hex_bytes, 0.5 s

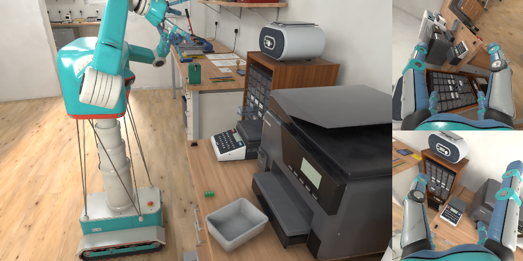R -45 77 910, 82 41 39, 23 40 -89, 126, tips 0 -73 123, 95 0 109, 0 72 123, -95 0 109. L -83 227 1345, 29 44 -85, -95 22 -21, 126, tips 0 73 123, 73 0 123, 0 -73 123, -73 0 123. Camera 578, 0 46 89, 100 0 0

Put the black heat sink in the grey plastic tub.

9B373371E8008008000008008008008008008008008008008008008009CD78E713800800800000800800800800800800800800800800800800
